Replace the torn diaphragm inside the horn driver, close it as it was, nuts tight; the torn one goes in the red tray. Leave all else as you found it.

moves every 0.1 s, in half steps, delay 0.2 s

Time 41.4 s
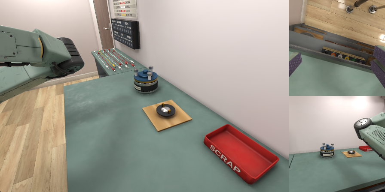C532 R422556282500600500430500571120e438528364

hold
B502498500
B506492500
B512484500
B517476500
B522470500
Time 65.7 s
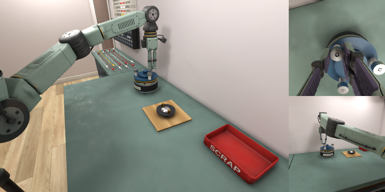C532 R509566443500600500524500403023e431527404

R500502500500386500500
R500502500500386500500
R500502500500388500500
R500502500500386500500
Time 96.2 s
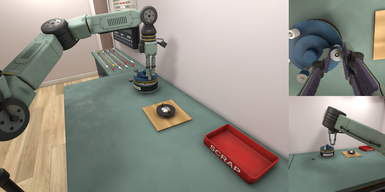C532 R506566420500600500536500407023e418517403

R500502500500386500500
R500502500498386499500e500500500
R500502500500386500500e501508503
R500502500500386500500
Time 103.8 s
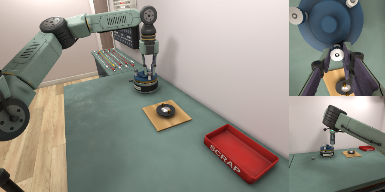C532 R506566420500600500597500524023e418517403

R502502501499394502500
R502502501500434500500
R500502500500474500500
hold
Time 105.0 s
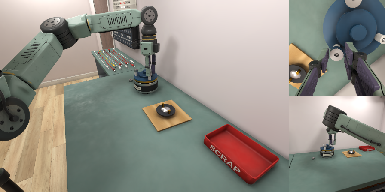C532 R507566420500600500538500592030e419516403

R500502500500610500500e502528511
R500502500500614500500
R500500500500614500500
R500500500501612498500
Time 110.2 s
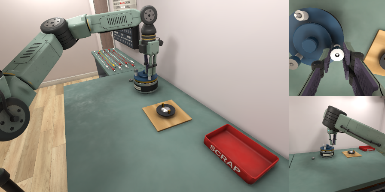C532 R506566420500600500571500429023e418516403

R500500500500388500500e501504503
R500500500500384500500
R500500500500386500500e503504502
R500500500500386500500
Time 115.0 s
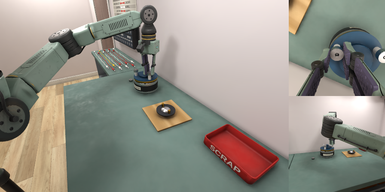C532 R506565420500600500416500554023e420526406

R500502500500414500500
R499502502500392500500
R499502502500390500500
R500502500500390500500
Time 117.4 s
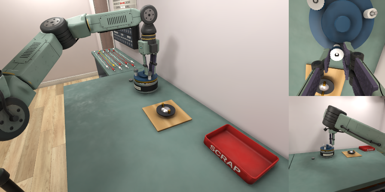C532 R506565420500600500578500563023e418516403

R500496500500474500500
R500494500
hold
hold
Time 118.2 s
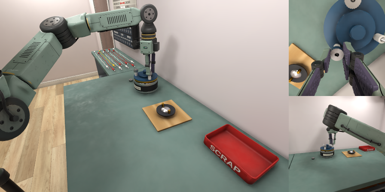C532 R506565420500600500538500593023e418515402

R481478463500578500500
R477492458500594500500
R478502461499598502500
R479510462499600502500
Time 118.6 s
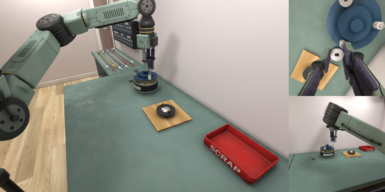C532 R504558416500600501566499575023e416513402

R482514466499598502500e483532515
R483518467499598502500e487538516
R484520470499598502500
R484526473498598499500
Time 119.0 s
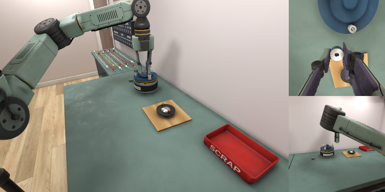C532 R500559408500600500599500512023e411518404

R487530477500598500500
R488536478500600500500e486518507
R491542482499596502500e487514506
R491554484500592500500e487530508
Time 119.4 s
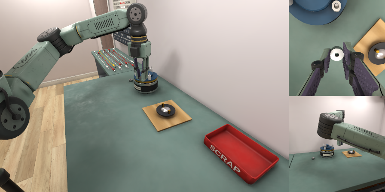C532 R496565402500600500582500442023e409526407

R493566488500578500500
R496582492500544500500
R498592496498516499500
R498580499
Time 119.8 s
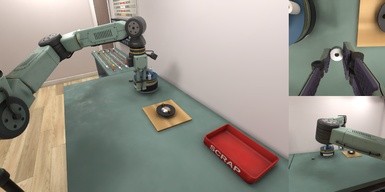C532 R494576399500600500530500405023e406532409

R500554500500500500500
R500524500
R501506498500500500512
R500502500
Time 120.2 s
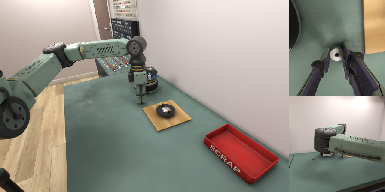C532 R494592398500600500523500403023e405540411

hold
R500500500
hold
hold
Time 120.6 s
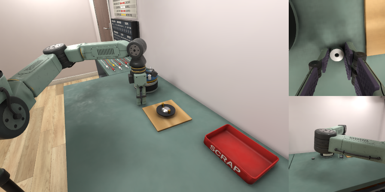C532 R494593398500600500523500403033e405540411

hold
hold
R500474500
R500446500
R499416502
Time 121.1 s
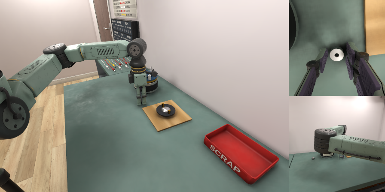C532 R494593398500600500523500403035e405540411

R497402508500504500500
R496404517500528500500e500438486
R495420526500558500500e502450487
R494438534502582501500
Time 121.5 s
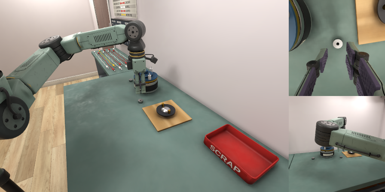C532 R494575399501600500520500402035e405532409

R493454539502594501500e500478493
R494466542500598500500e496484495
R493474543500602500500e501494498
R492482545500602500500e498490496
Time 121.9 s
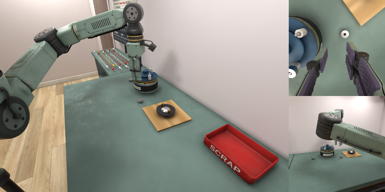C532 R493562406500600500461500408035e405525407

R492486545500602500500e497494498
R492490545500600500500e502504501
R493496546502600501500e501496498
R491500549503602499500e500498500
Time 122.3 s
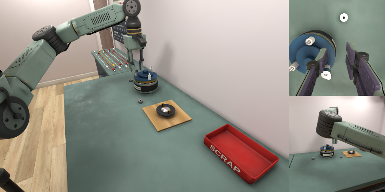C532 R491558416500600499409500459035e405523407

R491498549501600498500e502510504
R491502554500600500500e500502500
R491508554502594501500e501496498
R491522542503576499500
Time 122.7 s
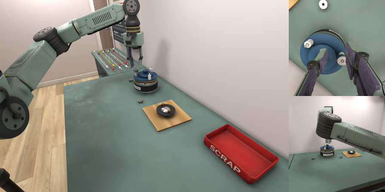C532 R489558426500600499405501532035e405524407

R495538526500554500500
R499542512500528500500
R501538503
R498524499
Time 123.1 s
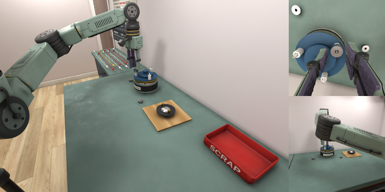C532 R488563434500600499432500573035e405526408

hold
hold
hold
R503500499500500500496
R503500499500500500477
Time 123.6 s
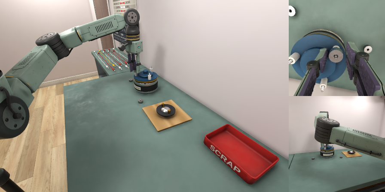C532 R488568434500600500433500574035e404529408

hold
hold
hold
hold
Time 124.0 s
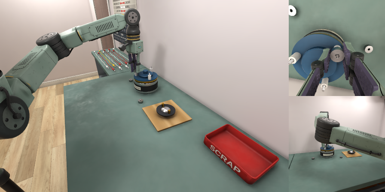C532 R488568434500600500433500574023e405529408

hold
R499498502500492500500
R499498502500454500500
R499498502500412500500
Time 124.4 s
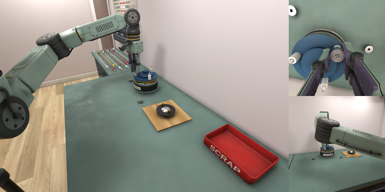C532 R488568434500600500433500574022e404529408

R499500502502390501500
R498500499500386500500
R500500500500388500500
R500500500500386500500
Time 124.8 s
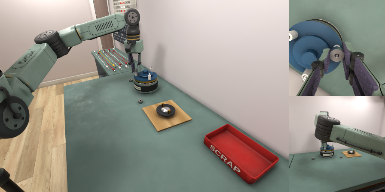C532 R488568434500600500405500530023e404527408

R500500500500386500500
R500500500500390500500
R500500500500390500500
R500500500500390500500
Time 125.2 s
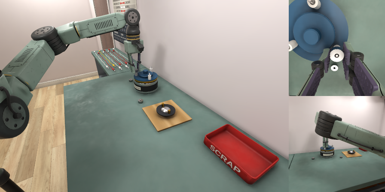C532 R488568434500600500418500442023e404523407

R502500501500390500500
R502500501500388500500
R502500501500386500500e502492497
R502500501500388500500
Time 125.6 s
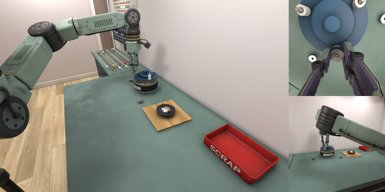C532 R488567434500600500485500401023e403519405

R502500501501392498500e498496499
R502500501501390498500e498508503
R502500501501388498500
R502500501500390500500e499494497
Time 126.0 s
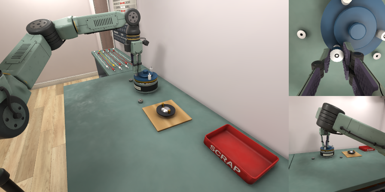C532 R488567434500600500562500422023e404517404

R501500503500390500500e501504503
R501500503500388500500
R501500503500388500500e500502500
R501500503502388501500e499506502
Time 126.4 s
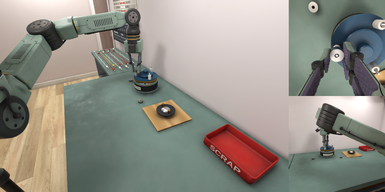C532 R488567434500600499600500491023e404518405

R499500502502388501500
R499500502500388500500e498498499
R499500502500388500500e499504502
R499500502500398500500
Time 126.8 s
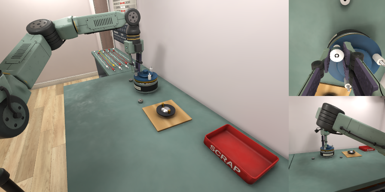C532 R488567434500600500574500567023e403517404

R499500502500432500500
hold
hold
hold
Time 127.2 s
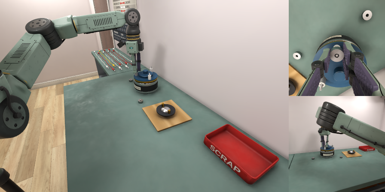C532 R488567434500600500523500597023e403516404

R499496502500500500510
R499492502500508500507
R500492500502546501500
R501498498502588501500
R501500498500612500500
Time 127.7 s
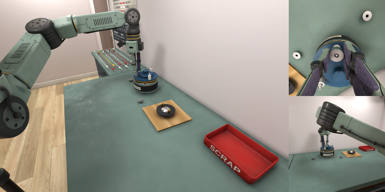C532 R488567434500600500525500597027e403516404

R500500500500612500500
R499500502500614500500
R500500500500612500500
R500500500500614500500
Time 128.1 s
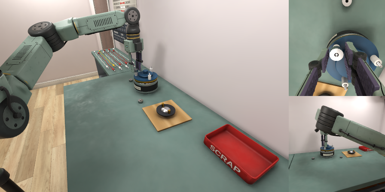C532 R488566434500600500583500556030e403520405

R500500500500616500500e504526508
R500500500500614500500
R500502500502614501500
R501500498502614501500
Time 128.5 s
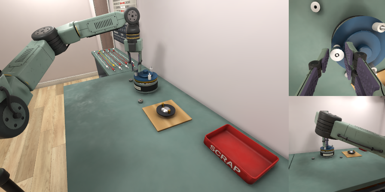C532 R488566434501600500597499476030e404524407

R501500498500612500500
R500500500500612500500e498494499
R500500500500614500500
R500500500500614500500
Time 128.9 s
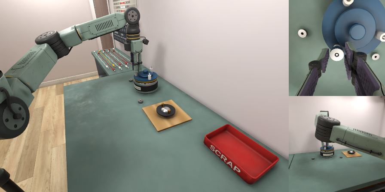C532 R488566434500600500548500412030e405528408

R500502500500614500500e503504502
R500500500500614500500e498488496
R500498500500612500500
R500498500500614500500
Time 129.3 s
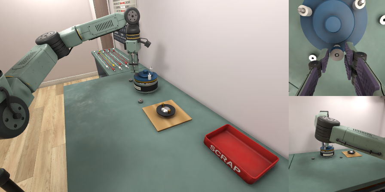C532 R488566434500600500466500406030e404528408

R500502500500612500500e499506502
R500500500500614500500e498488496
R500500500500614500500
R500500500500614500500
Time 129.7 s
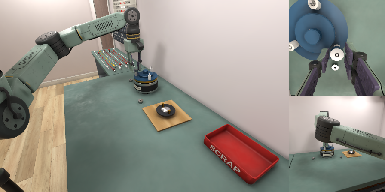C532 R488566434500600500408500462030e404528408

R500502500500612500500
R500500500500614500500
R500500500500606500500
R500500500500568500500
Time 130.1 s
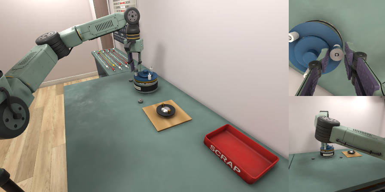C532 R488566434500600500410500543030e405529408

hold
hold
R500500500500500500488
hold
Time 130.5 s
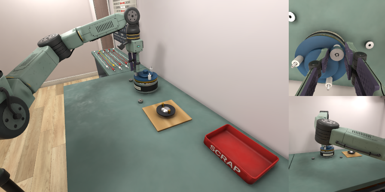C532 R488566434500600500442500582030e405531409

hold
hold
hold
hold
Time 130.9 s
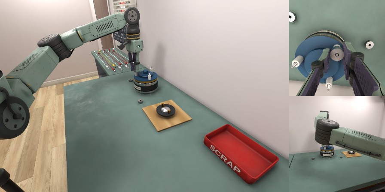C532 R488566434500600500442500582023e405531409

R500500500500492500500e495488497
R500500500500454500500e494464491
R500500500500412500500
R500500500500392500500
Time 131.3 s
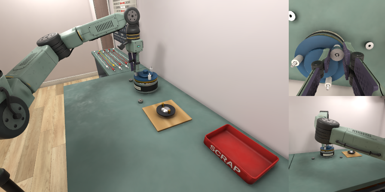C532 R488566434500600500437501578023e405530409

R500500500500386500500
R500500500500386500500
R499500502499386502500
R500500500499388502500
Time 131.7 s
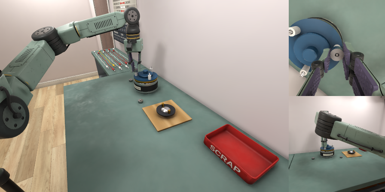C532 R488566434500600500400500510023e404524407

R500500500500386500500
R500500500500386500500
R500500500500384500500
R500500500500386500500
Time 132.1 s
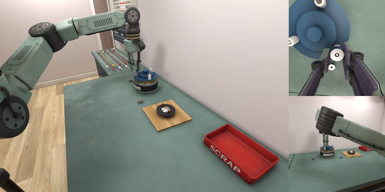C532 R488566434500600500425500433023e404520405

R500500500500386500500e502492497
R500500500500388500500e499512504
R500500500500388500500e501512506
R500500500500386500500
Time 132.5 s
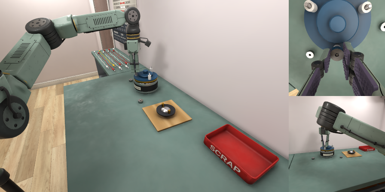C532 R488566434500600500500500400023e404516404

R500500500500386500500e501496498
R500500500500386500500e502502501
R500500500500384500500
R500500500500388500500e499504502
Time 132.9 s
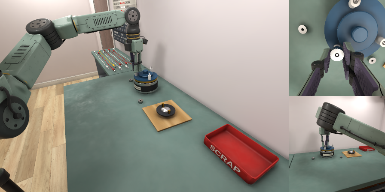C532 R488566434500600500566500425023e404517404

R500500500500388500500
R500500500500386500500e500498500
R500500500500384500500e501506503
R500500500500384500500
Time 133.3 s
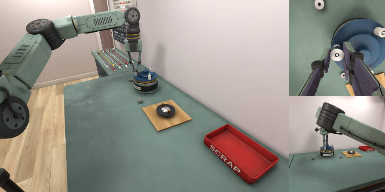C532 R488566434500600500600500509023e404517404

R502500501500384500500e500502500
R502502501500386500500e502502501
R502502501500392500500
R502502501500432500500
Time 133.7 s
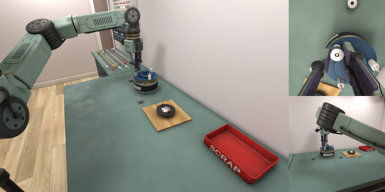C532 R488566434500600500560500580023e404517404

hold
hold
hold
R500500500500500500500
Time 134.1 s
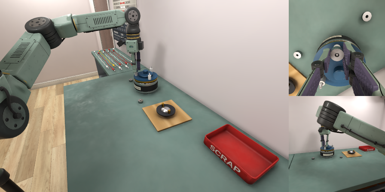C532 R488566434500600500523500597023e404515404

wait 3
R500500500500500500510
R502500501500500500507
hold
hold
